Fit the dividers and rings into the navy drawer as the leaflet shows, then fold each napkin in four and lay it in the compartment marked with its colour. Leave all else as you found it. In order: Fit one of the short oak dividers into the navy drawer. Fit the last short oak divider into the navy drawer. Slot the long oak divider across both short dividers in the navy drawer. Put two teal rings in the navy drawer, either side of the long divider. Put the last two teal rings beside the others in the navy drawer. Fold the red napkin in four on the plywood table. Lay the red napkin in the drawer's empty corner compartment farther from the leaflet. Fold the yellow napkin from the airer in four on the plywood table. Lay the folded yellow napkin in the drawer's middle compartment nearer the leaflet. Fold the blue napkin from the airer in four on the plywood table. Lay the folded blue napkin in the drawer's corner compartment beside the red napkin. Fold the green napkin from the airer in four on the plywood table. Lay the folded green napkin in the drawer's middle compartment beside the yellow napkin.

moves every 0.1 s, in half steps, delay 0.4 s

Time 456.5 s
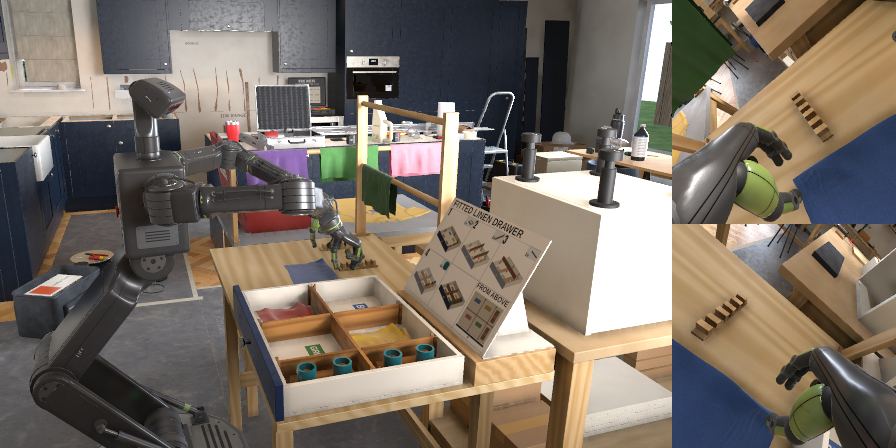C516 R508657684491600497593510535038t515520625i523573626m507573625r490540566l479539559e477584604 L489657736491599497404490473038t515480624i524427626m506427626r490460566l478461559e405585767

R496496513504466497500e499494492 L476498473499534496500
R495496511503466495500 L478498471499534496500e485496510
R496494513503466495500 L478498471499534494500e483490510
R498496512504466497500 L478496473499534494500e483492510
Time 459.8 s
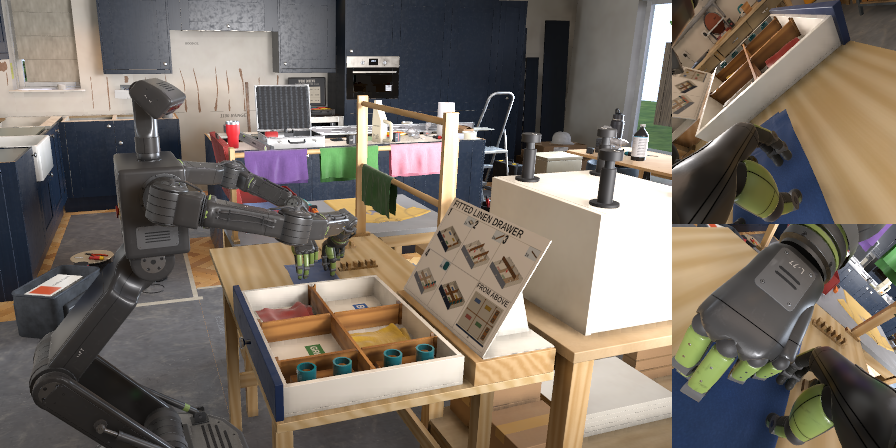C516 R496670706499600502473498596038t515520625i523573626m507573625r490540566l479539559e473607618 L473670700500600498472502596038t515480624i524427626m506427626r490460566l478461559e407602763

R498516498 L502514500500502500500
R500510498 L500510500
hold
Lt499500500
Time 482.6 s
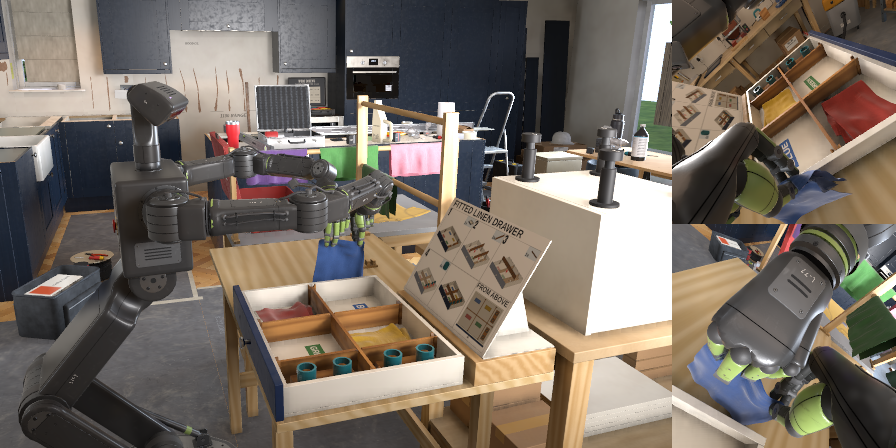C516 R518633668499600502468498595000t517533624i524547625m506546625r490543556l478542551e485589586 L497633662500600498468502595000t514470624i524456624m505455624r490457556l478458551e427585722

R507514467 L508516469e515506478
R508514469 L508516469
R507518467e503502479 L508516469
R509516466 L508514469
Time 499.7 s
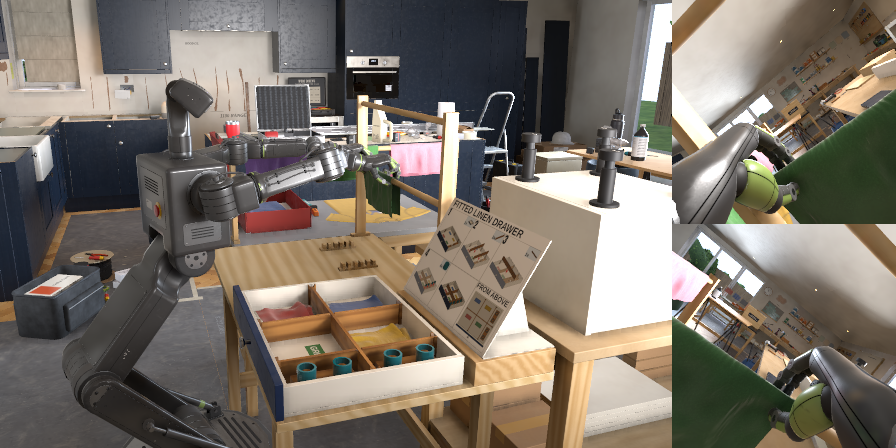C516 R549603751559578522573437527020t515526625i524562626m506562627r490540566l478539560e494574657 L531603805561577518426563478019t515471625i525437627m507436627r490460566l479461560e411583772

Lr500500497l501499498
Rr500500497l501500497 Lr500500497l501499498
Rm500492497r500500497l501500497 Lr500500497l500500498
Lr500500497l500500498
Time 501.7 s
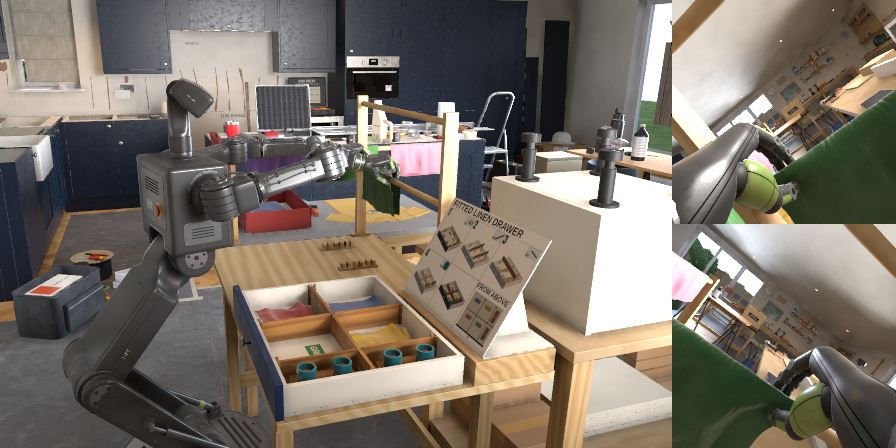C516 R549602751559578522573437527019t515528625i524561626m507561627r490543556l478542551e494573657 L531602804560578518425563478018t515470625i524437626m506437627r490457556l478458551e410582772

R499502496 L498502498t500493498m500505498r499500501
R500504498i500497500 Lt500495499l500500501
R500504498t500503499 L500504498t500497499
R500502498t500503499i500497500m500496499 L498504498m500503499r500500499l501500500
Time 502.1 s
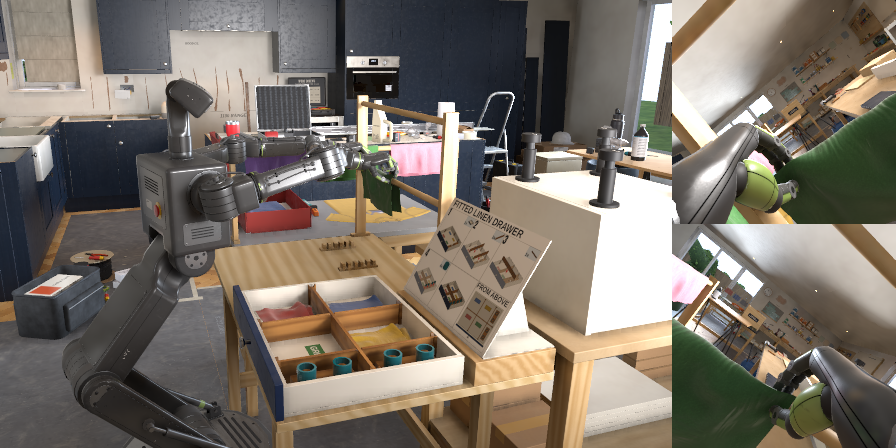C516 R547601751559578522573437527008t516534623i523557624m506557625r490543556l478542551e494572656 L529600804561577518426563478007t516464623i523442625m506442625r490457556l478458551e409582773

R500502498t500503499m500496499 Lt500497499i500503499l500500499
L500502498
R499502496t500503500i500498499m499496499 L499502496
Ri500498499 L497502496
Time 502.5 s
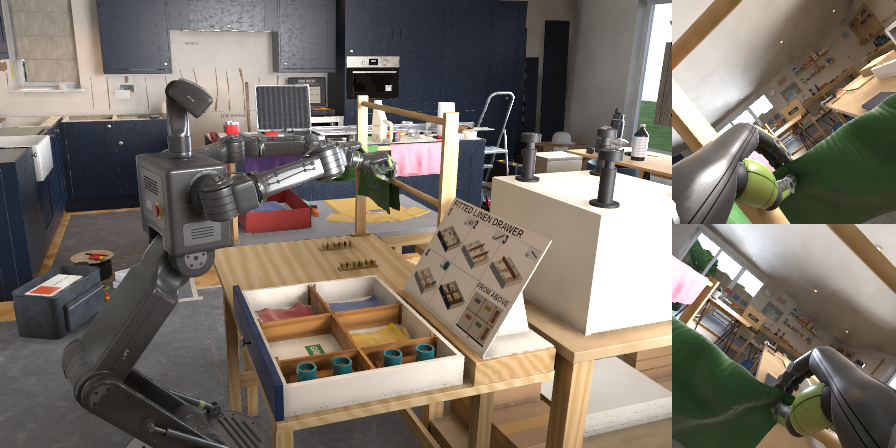C516 R547600750559578522573437527004t516536623i523555625m506556624r490543556l478542551e494572656 L529600804561577518426563478003t516461623i523443625m506443624r490457557l478458552e409581773

Rt500503499i500498499
R500502498t500504499i499497500m500495499 L500500498
Rm500495498 L500500498
R500502498
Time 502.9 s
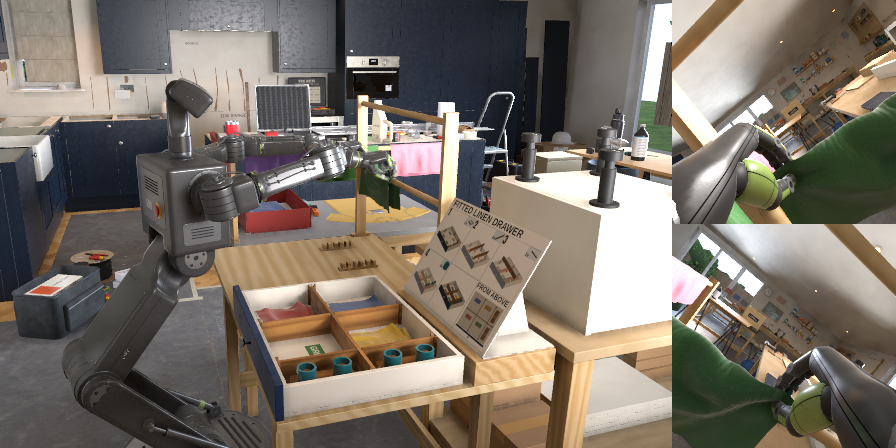C516 R546600750559578522573437527002t516537623i523554624m506555625r490543556l478542551e495572656 L529600804561578518426563478002t516461623i524443624m506444624r490457556l478458551e408581774

Rt500505499i500497499m500495498 Lt500497499m500502499
hold
R502502498
Rt500506498i499497499m500495498
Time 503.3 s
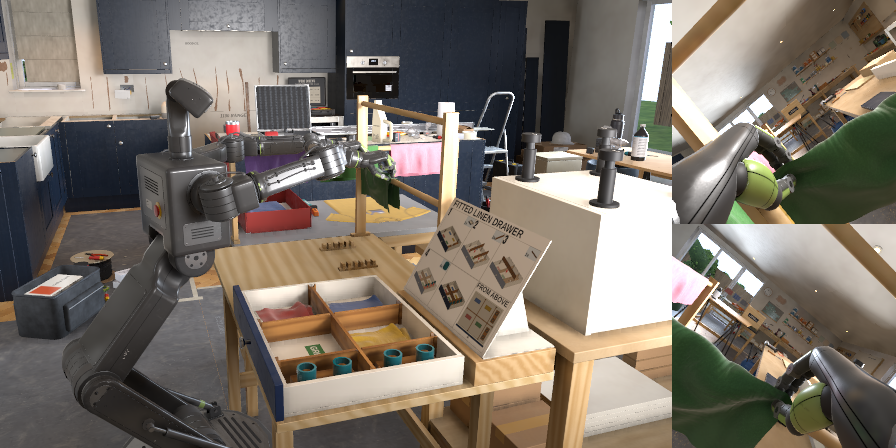C516 R546600750559578522573437527001t515537623i523553625m506553625r490543556l478542551e495572656 L529600804561578518425563478002t516461623i524444624m506444624r490457556l478458551e408581774

hold
hold
Rm499495498
hold
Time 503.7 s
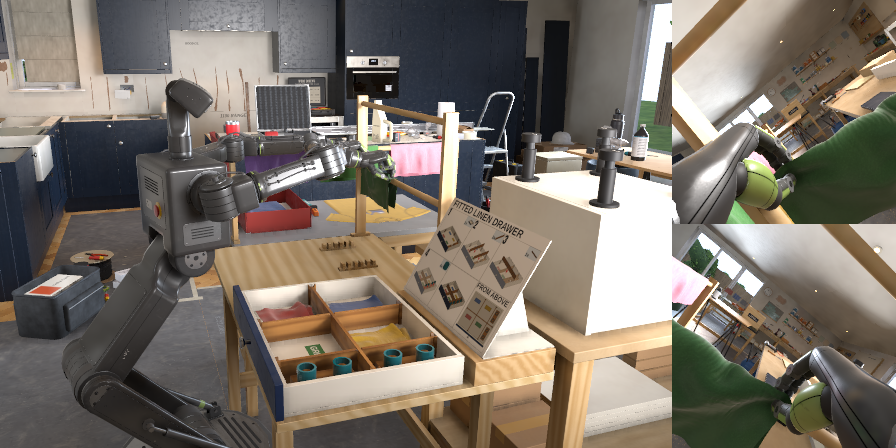C516 R546600750559578522573437527001t515537623i523552625m506553625r490543556l478542551e495572656 L529600804561578518425563478001t516461623i523444624m506445624r490457556l478458551e408581774

hold
hold
hold
hold
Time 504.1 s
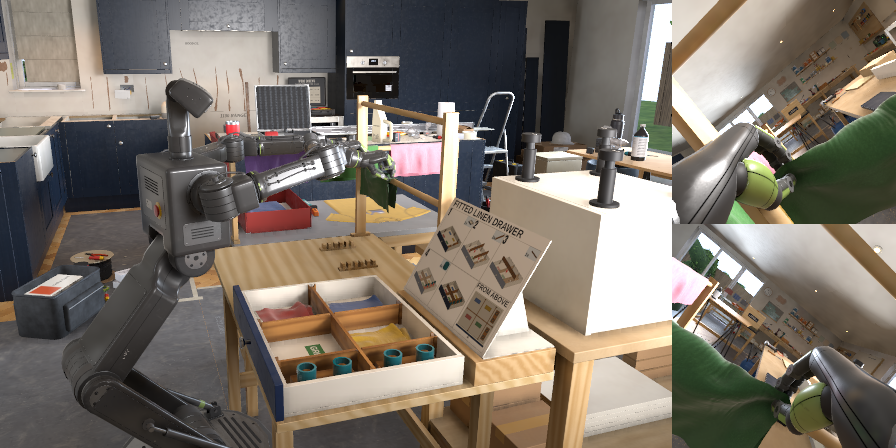C516 R546600750559578522573437527000t515537623i523552625m506552625r490543556l478542551e495572656 L529600804561578518425563478001t516461623i523445624m506445624r490457556l478458551e408581774

hold
hold
hold
hold
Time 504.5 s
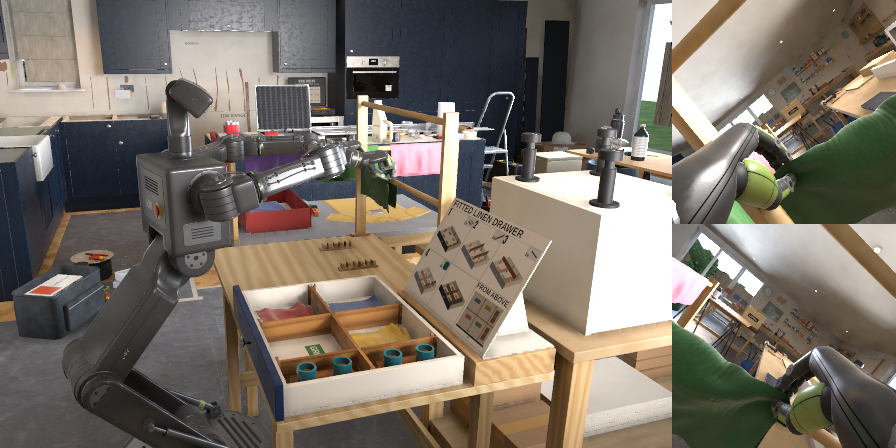C516 R546600750559578522573437527000t515537623i523552625m506552625r490543556l478542551e495572656 L529600804561578518426563478001t516461623i523445624m506445624r490457556l478458551e408581774

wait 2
Rt501510497i499495498m499493497 Lt500493498i499504499m500503499
R502502498t501514495i499493497m499492496 L499500496t501490496i499506498m499505498
Lt501489496l501500500
R502500498m500492496 L502500498i499506498
R502500498
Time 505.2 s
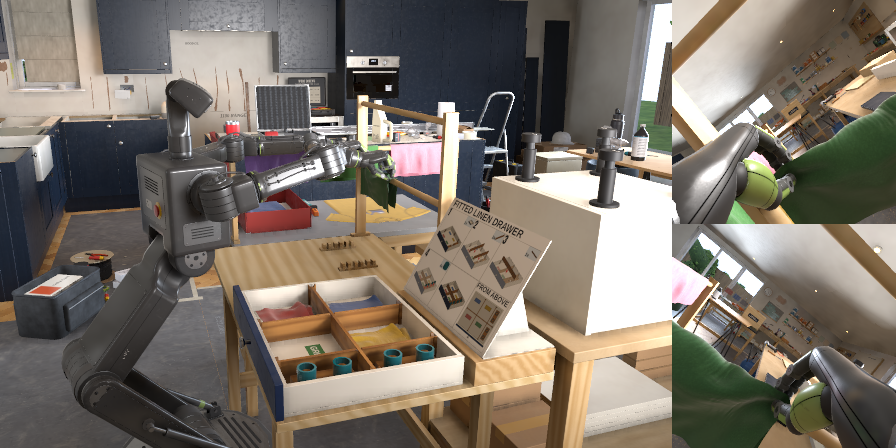C516 R546600750559578522573437527000t515537623i523552625m506552625r490543556l478542551e495572656 L529600804561578518426563478000t516460622i523445624m506446623r490457556l478458551e408581774

R502498498t501514495 L502498498m500504498
Rt501514495 L500496498
R500498498 L500496498
Ri498493498
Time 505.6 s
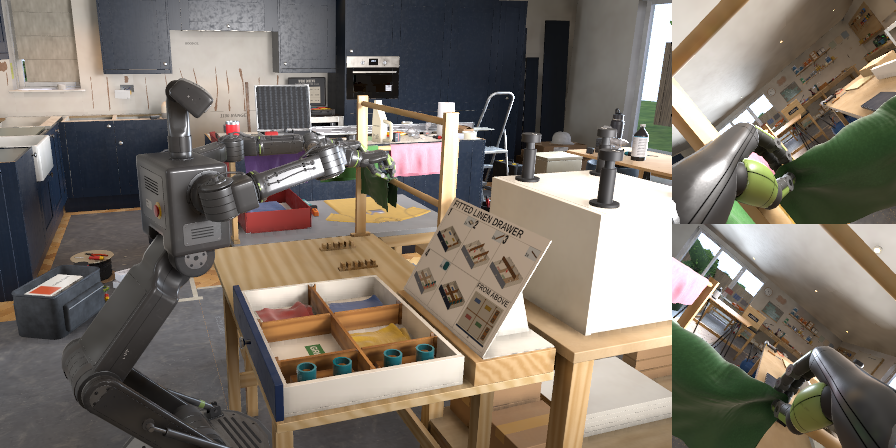C516 R546599750559578522573437527000t516538623i523551624m507552625r490543556l478542551e495571656 L529599804560578518425563478000t516459622i523446624m505447623r490457556l478458551e408581774

hold
Rt501514495m498491496
Rt501515495
hold
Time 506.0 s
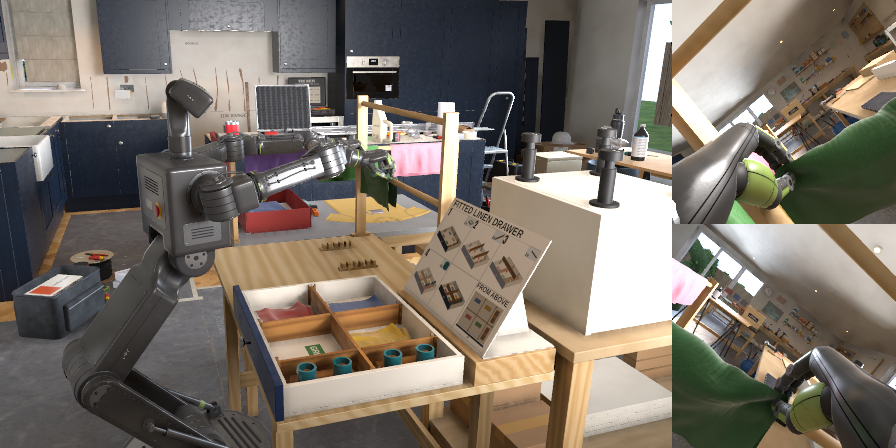C516 R546599750559578522573437527000t516538623i523551625m507552625r490543556l478542551e495571655 L528599804560578518425563478000t516459622i523446624m506447623r490457556l478458551e408580774

hold
R499494496i498493497 L499494496
R497488494498500502500 L497488494498500502500
R495478491 L493478493499500504500
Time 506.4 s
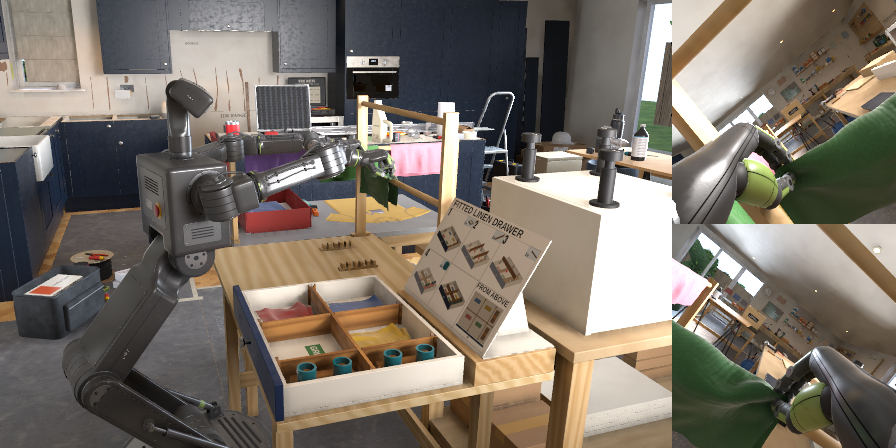C516 R546599750559578522573437527000t516538624i523551625m505549624r490543556l478542551e495571655 L528599804560578518425563478000t516459622i523446624m506447623r490457556l478458551e408580774

R492474489499500504500 L491474491499500504500
R488470488499500506500 L488468490499500506500e488470500
R486468484497500507500 L484468486499500508500
R480474477497500508500 L479474479497500508500
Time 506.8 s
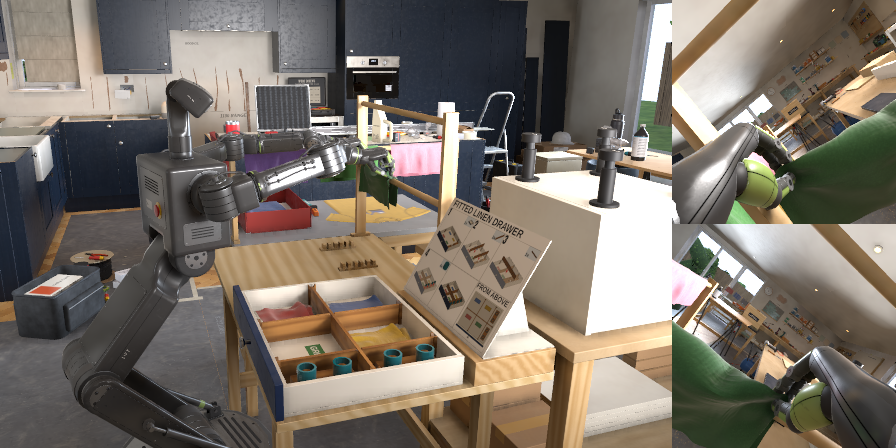C516 R546596749558579521574438528000t515538624i523551625m505549624r490543556l478542551e495570655 L528596803559579517425562478000t516459622i523446624m506447623r490457556l478458551e407579774

R478482473497500510500e501472480 L476482473497500510500
R475488469495500511500 L473488469498500512500
R473492467496500513500 L471492468496500513500
R471496466496500513500 L471496466496500513500
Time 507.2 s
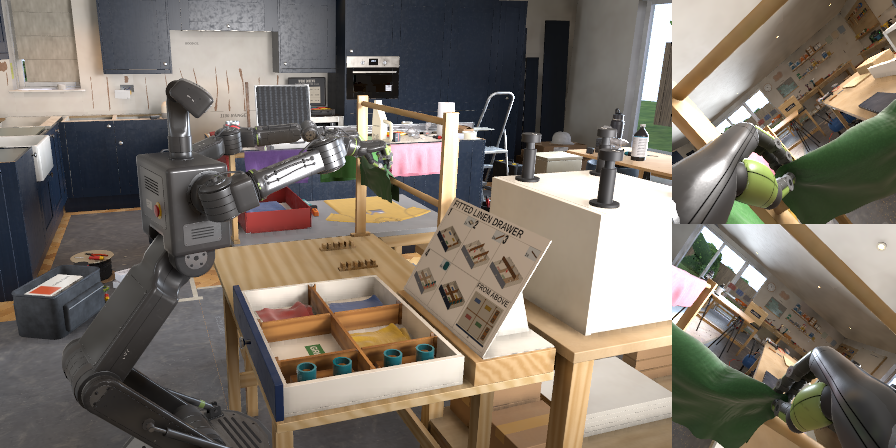C516 R542590746554582520577442529000t515538624i523551625m505549624r490543556l478542551e495565652 L524590801555582516422558477000t516459622i523446624m506447623r490457556l478458551e404573774

R471496466496500513500i499492497 L471496468496500513500
R471496468496500513500 L473496465496500513500
R473498467496500513500 L473498465496500513500
R475502465496500513500 L475500465498502512500
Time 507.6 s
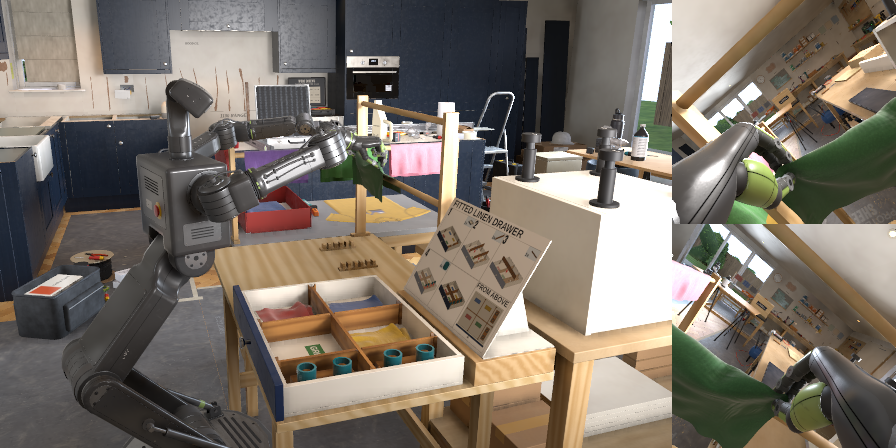C516 R536588740547587518581450530000t515538624i523551625m505549624r490543556l478542551e496561646 L518588794548587514417550475000t516459622i523446624m506447623r490457556l478458551e399568776

R477506463495500511500e503486475 L477504463498502512500
R479508463495500511500 L479508463495500511500e486482500
R480512462495500511500 L480512462495500511500
R480514460495500511500 L480514462497500510500
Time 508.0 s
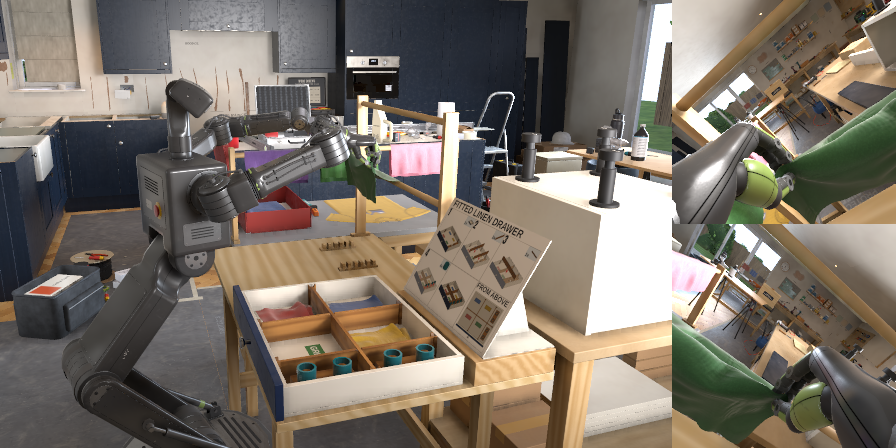C516 R530587733539591515585458532000t516538624i524550625m505549624r490543556l478542551e498559640 L511587787540591512413542474000t516459622i523446624m506447623r490457556l478458551e396565776

R480516462495500511500 L482514460497500510500
R482514462495500511500 L482514460496500513500i499506498
R482514460495502511500 L482514460496500513500
R482514460495500511500 L482514460497502510500m500504499
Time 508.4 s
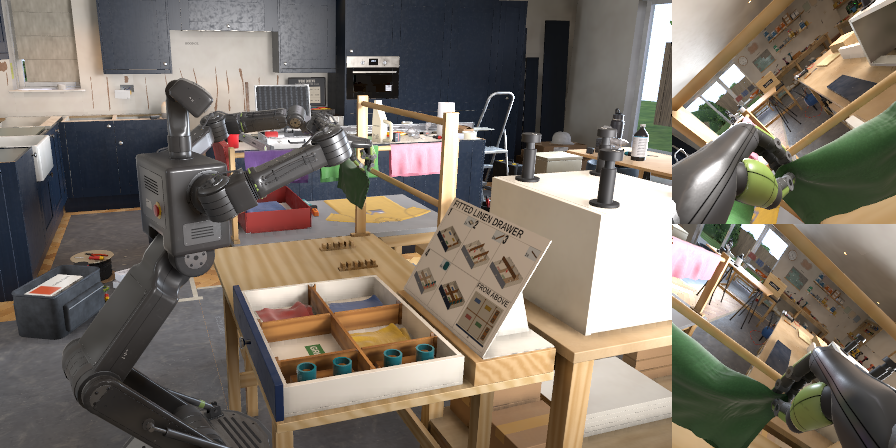C516 R525589725532594512588466533000t516538624i524550625m505549624r490543556l478542551e499558634 L506589780533594510410534474000t516459622i523446624m506447623r490457556l478458551e393562776

R482514462497500510500 L480514462497500510500t501489496
R482516462497500510500 L482516462497500510500
R483516464495500511500 L485516464497500510500i498506498m500504498e497486494
R488512473495500509500 L488512471497500508500
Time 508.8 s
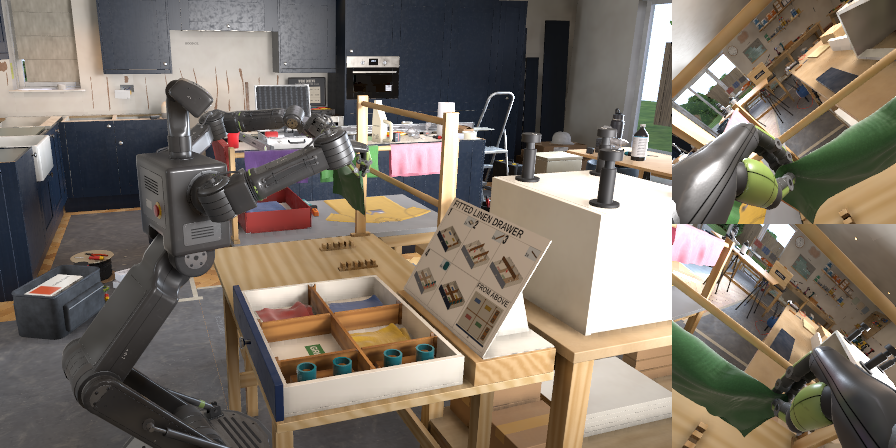C516 R520592716525596509590473534000t516538624i524550625m505549624r490543556l478542551e501559628 L502592771525596507407526473000t516459622i524446624m506447623r490457556l478458551e393561776

R492508483 L491506481
R494506487499500504500 L494506485499500504500i499507498
R496506486 L496506488499500504500
L499504490t501488496m500505498
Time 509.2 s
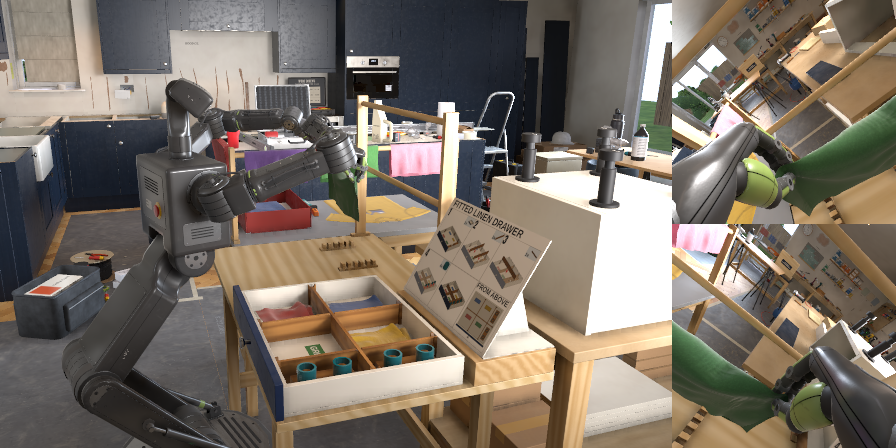C516 R516594709519598507592480534000t516538624i524550625m505549624r490543556l478542551e502560622 L498594764519598506406520472000t516459623i523446624m506448623r490457556l478458551e392559775

R501504496500500502500
hold
Lt501487495i498507497m499506498
Li498508497
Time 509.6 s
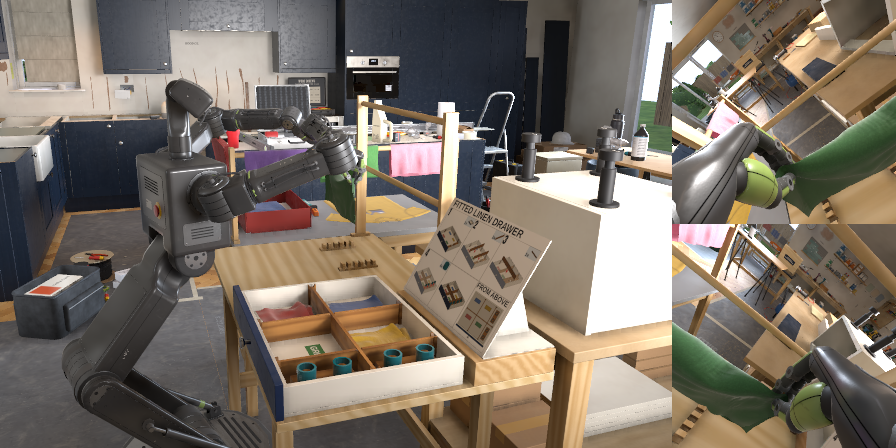C516 R515595707517598506592482534000t516538624i524550625m505549624r490543556l478542551e502560621 L497595762517598505406517472000t516459623i523447625m506448623r490457556l478458551e392558775

hold
L504504499
hold
hold
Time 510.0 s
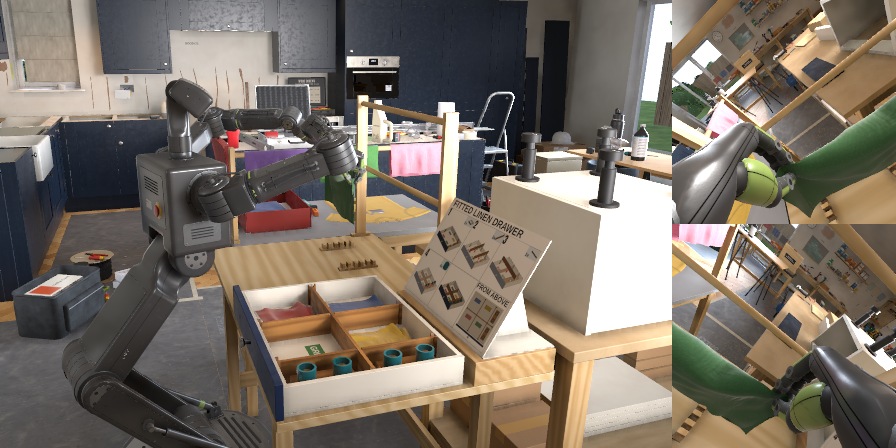C516 R515595707516599506592483534000t516538624i524550625m505549624r490543556l478542551e502560620 L496595762517598505406517472000t516459623i523446625m506448624r490457556l478458551e392558775

hold
hold
hold
hold
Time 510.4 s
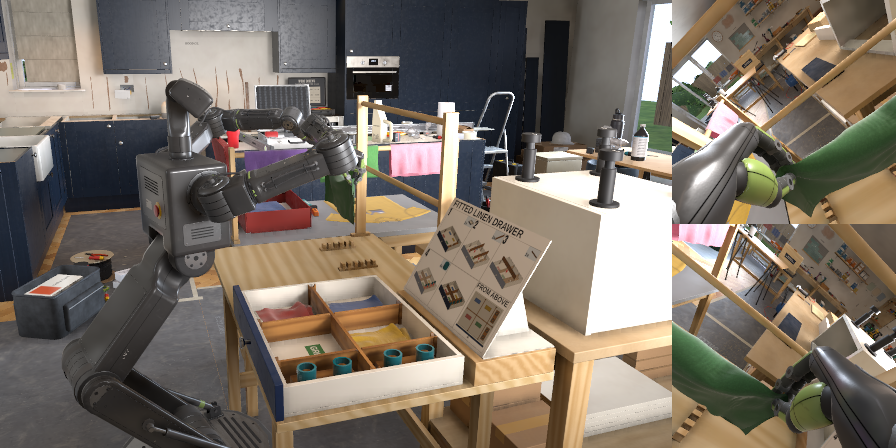C516 R515595707516599506592483534000t516538624i524550625m505549624r490543556l478542551e502560620 L497595762517598505406517472000t516459623i523447625m506448624r490457556l478458551e392558775

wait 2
B498500498
B490503486
R502502498t501515495 B477506468
B465510452
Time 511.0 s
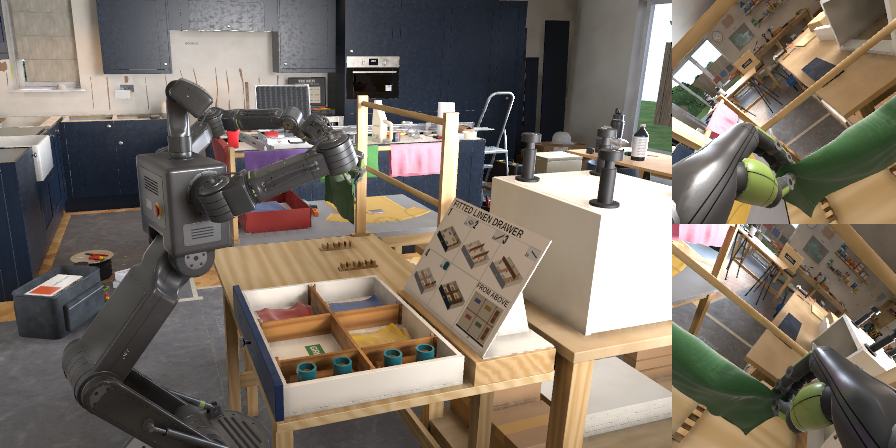C516 R515595707516599506592483534000t516538624i524550625m505549624r490543556l478542551e502560620 L497595762517598505406517472000t516459623i523447625m506448624r490457556l478458551e392558775

Rm500493497 B459512445
B460512447
Rt501515494 B468509458
B483504477
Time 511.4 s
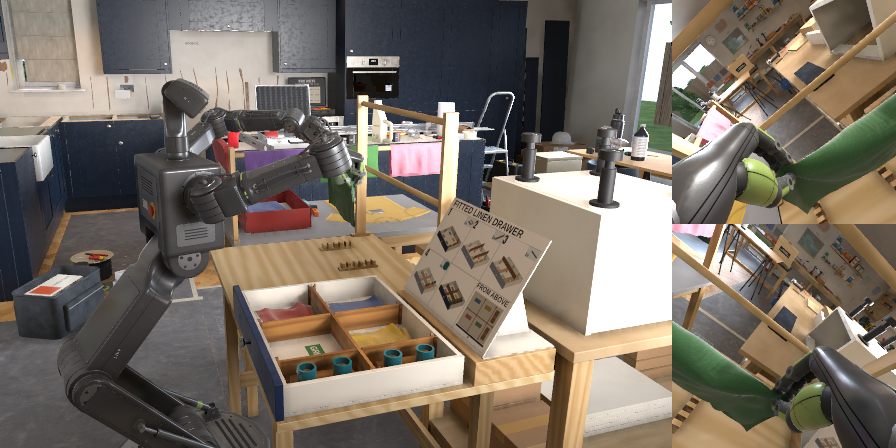C516 R512596694516599504595483526000t516539624i524551625m505549624r490543556l478542551e490560609 L498596750517599503403517480000t516459623i523447625m506448624r490457556l478458551e394558772

hold
hold
hold
hold
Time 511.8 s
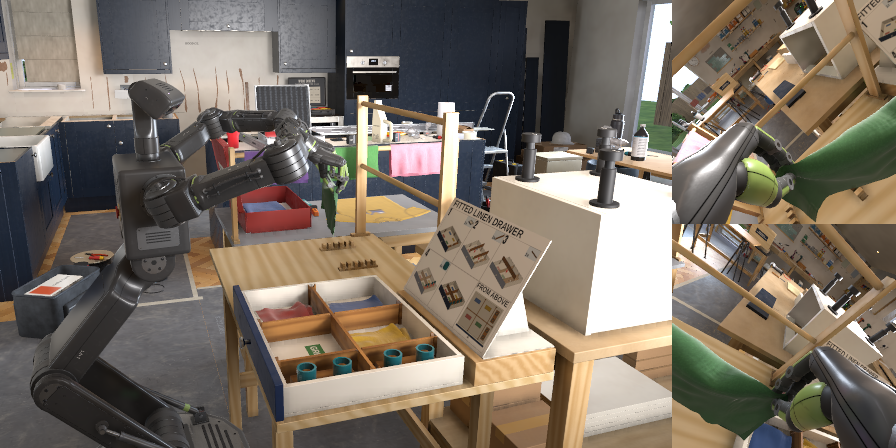C516 R500595674517598503597482515000t516539624i524551625m505548625r490543556l478542551e471560592 L494595731518598501402518492000t516459623i523447625m506448624r490457556l478458551e395558766

hold
hold
hold
hold
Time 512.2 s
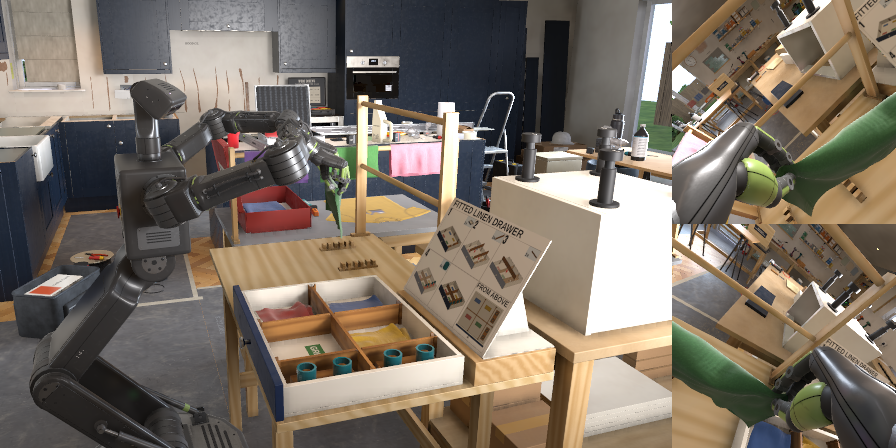C516 R502595674517599503597483515000t516539624i524551625m505548625r490543556l478542551e471560593 L495595732517598501402517492000t516459623i523447625m506448624r490457556l478458551e395558766

hold
hold
R493506497500498500500 L490506497500498500500
R488514498500498502500 L483514496500498502500
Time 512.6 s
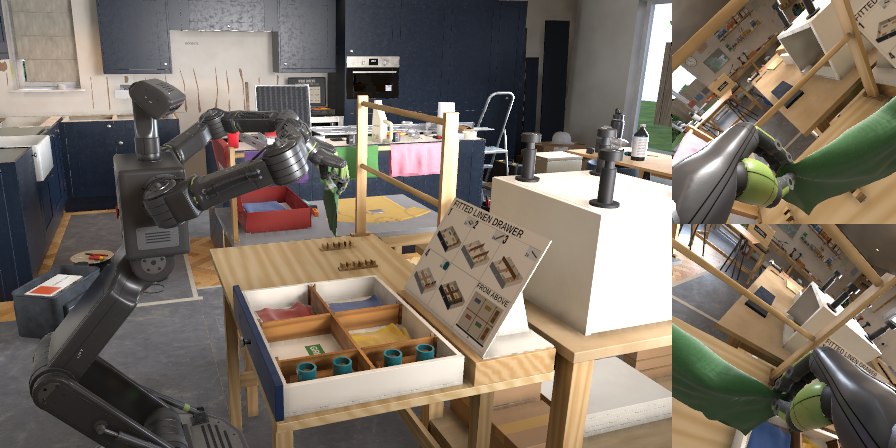C516 R502595674517599503597483515000t516539624i524551625m505548625r490543556l478542551e471560593 L495595732517598501402517492000t516459623i523447625m506448624r490457556l478458551e395558766

R481522497499496504500 L475520495499496504500
R479526495499494504500 L469526494499494504500
R475530493499494504500 L463532493499494504500
R473534494499494504500 L460534491501494506500
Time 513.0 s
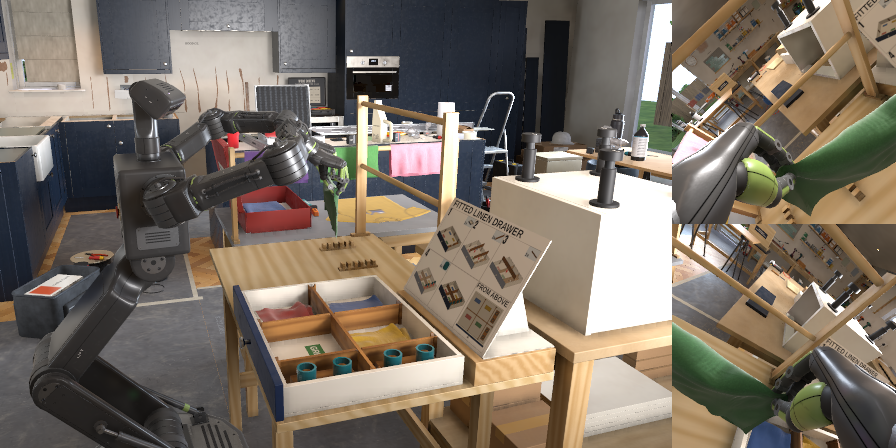C516 R500597674516599503597484516000t516539624i524551625m505548625r490543556l478542551e471561592 L493597731516599501402516491000t516459623i523447625m506448624r490457556l478458551e394559767

R473536492499492506500 L458536492501492506500
R473536492499492506500 L458536492499492506500
R471536494499492506500 L458536492499494506500e485500508
R471536494499494506500 L459536494499494506500
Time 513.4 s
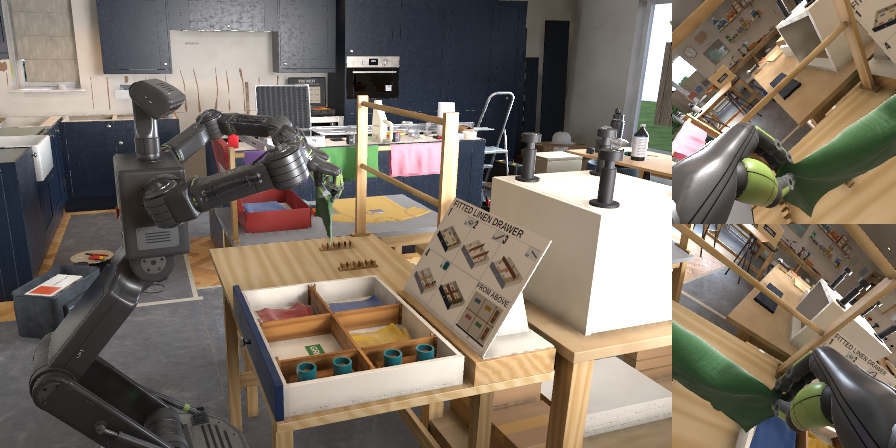C516 R496603673513599502597487520000t516539624i524551625m505548625r490543556l478542551e472563590 L486603730513599502402513487000t516459623i523447625m506448624r490457556l478458551e391560769

R473536494499494504500 L458538492499494506500
R473538494499494504500 L458540492499494506500
R471540494499494504500e501510494 L460538491499494506500
R473538494499494504500 L461538493499494506500
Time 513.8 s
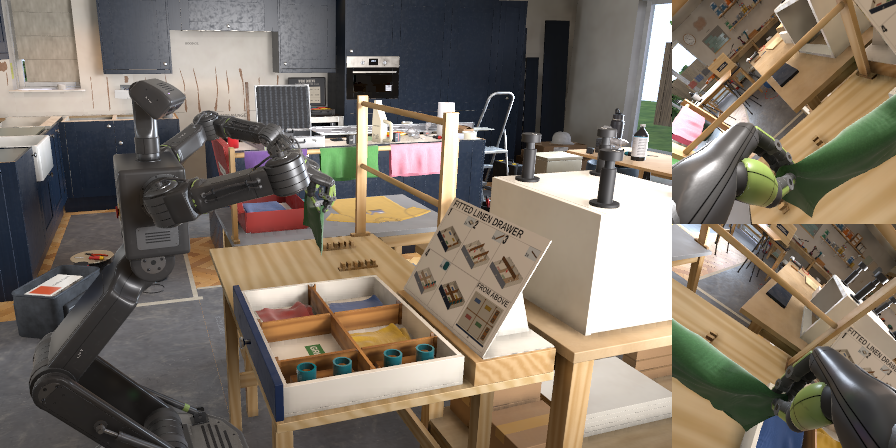C516 R490610672508600502596491525000t516539624i524551625m505548625r490543556l478542551e473567588 L478610729509600502402510482000t516459623i523447625m506448624r490457556l478458551e388560771

R473538496501494504500 L461540493501494504500
R473540496501496504500 L461540493501496504500
R473542496499496504500 L462540491499496504500
R475540495498496502500 L463540493499496504500e491508507
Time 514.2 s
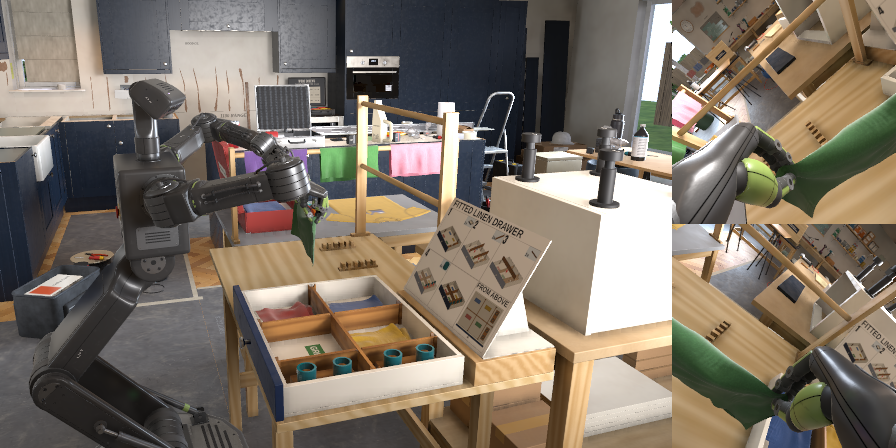C516 R484618670505600501595494530000t516539624i524551625m505548625r490543556l478542551e473570587 L469618727505600501403505477000t516459623i523447625m506448624r490457556l478458551e385563773

R477540495498496502500 L467542495498496502500e493506505
R481540497 L473538494500496502500e499512504
R488534498500498502500 L483532494500498502500e503514504
R492524499 L490524497
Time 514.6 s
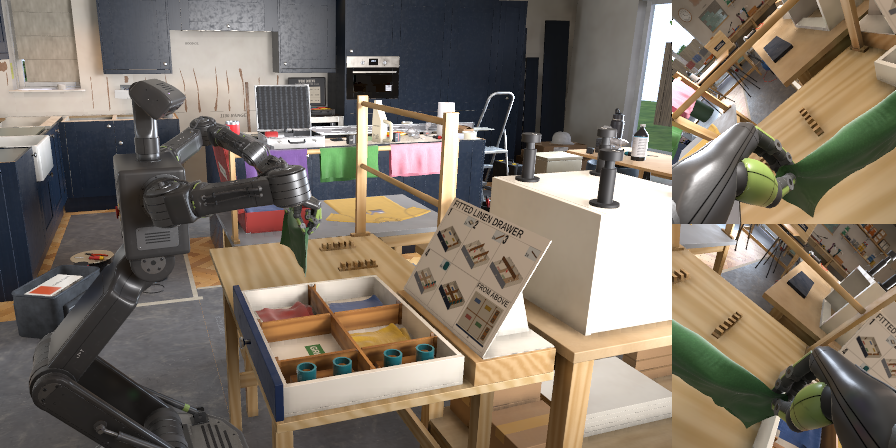C516 R479627670503600501594497533000t516539624i524551625m505548625r490543556l478542551e474574587 L461627726503600501404503474000t516459623i523447625m506448624r490457556l478458551e384566775

R495518497 L494518499
R496516499 L496516499
R498510498
hold
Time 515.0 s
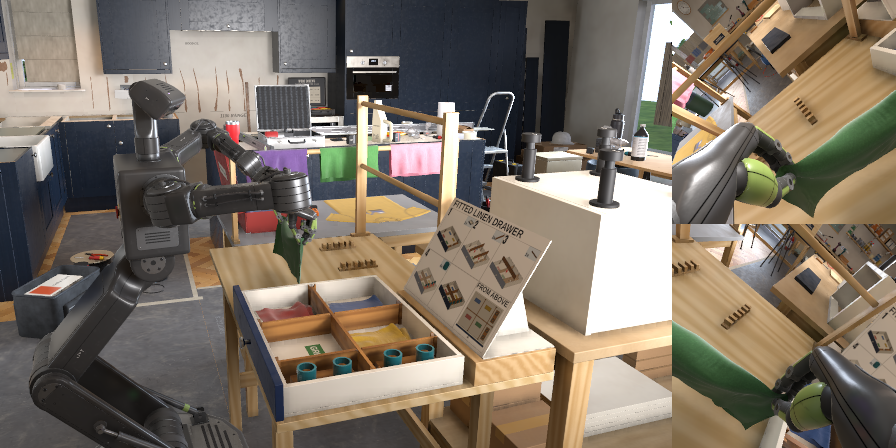C516 R476634669501600501594498534000t516539624i524551625m505548625r490543556l478542551e475577587 L457634725502600501404502472000t516459623i523447625m506448624r490457556l478458551e384568776

hold
hold
hold
L498502500
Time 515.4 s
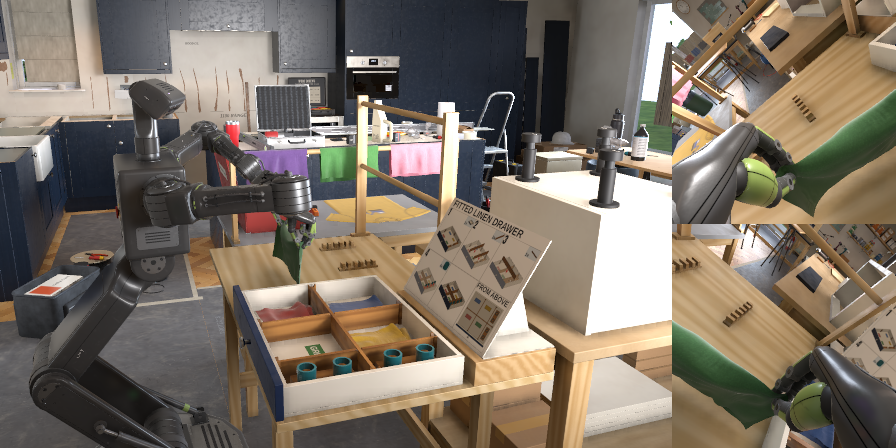C516 R476635669501600501594498534000t516539624i524551625m505548625r490543556l478542551e475579587 L457635725502600500404502472000t516459623i523447625m506448624r490457556l478458551e384569776

R496500501 L496500501
hold
hold
hold
hold
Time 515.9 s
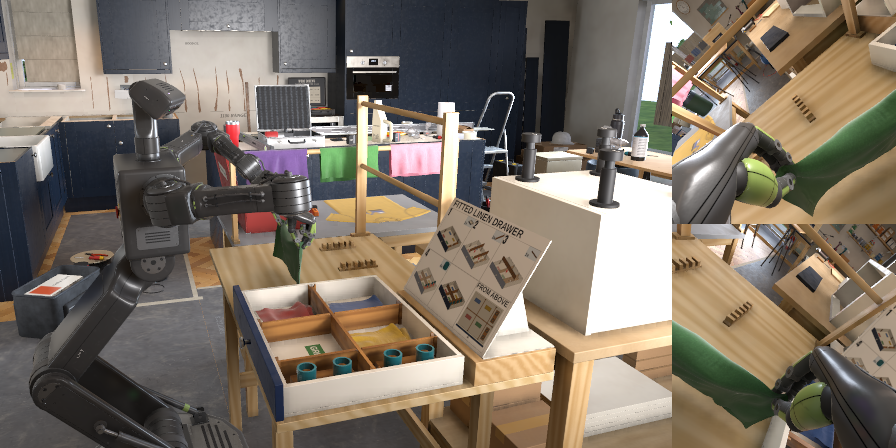C516 R475635669501600501594498534000t516539624i524551625m505548625r490543556l478542551e475579587 L457635725502600500404502472000t516459623i523447625m506448624r490457556l478458551e384570776

hold
R500508500 L500510500
R504514499 L502518502
R506522499 L504526501
R508526501 L507528503
R510528503 L509530505
R512526502e501508504 L513528504
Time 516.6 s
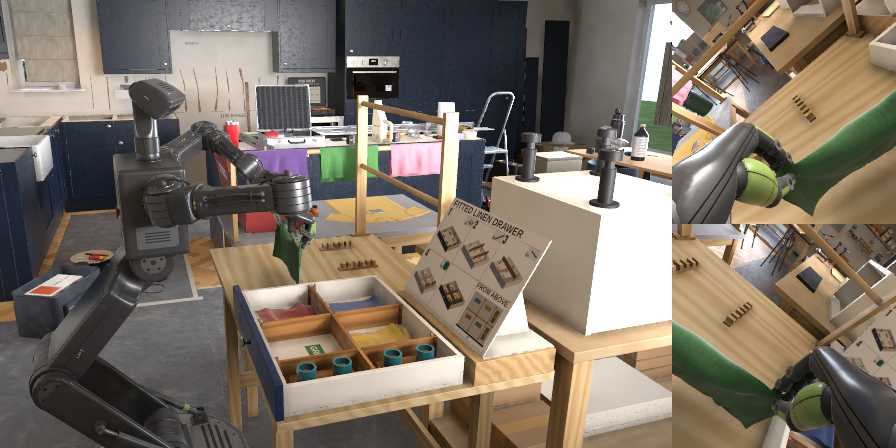C516 R475636669501600501594498534000t516539624i524551625m505548625r490543556l478542551e475579588 L457636726502600500404502472000t516459623i523447625m506448624r490457556l478458551e384570776

R515526504e501502504 L515528504500500502500
R519524505498500502500e501508504 L517526506e514504496
R521524505e502512502 L517526506498500502500
R521522507499498504500 L521520507498500502500
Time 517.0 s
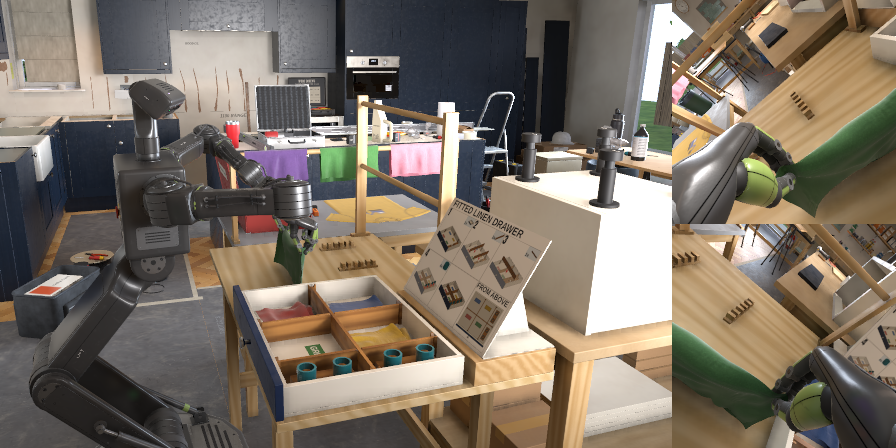C516 R478642670501600501594499534000t516539624i524551625m505548625r490543556l478542551e475582588 L459643727501600500404502472000t516459623i523447625m506448624r490457556l478458551e386574776

R523522507 L523520507499500504500
R523520509499500504500 L523520507499500506500
R525518508499500506500 L523518507499500506500
R525518508499500506500 L525518508499500504500
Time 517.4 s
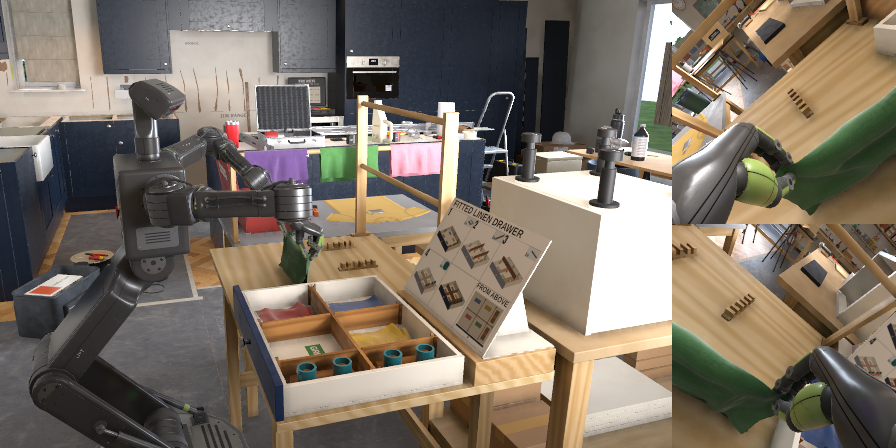C516 R482646671500600500594500534000t516539624i524551625m505548625r490543556l478542551e476584589 L463647728500600500404500472000t516459623i523447625m506448624r490457556l478458551e389575775

R525518507499500506500 L523520509499498504500
R523520505499500504500 L521520507499500506500
R521522505499500504500 L521522507499500506500
R519526505497500507500 L521524505499500504500
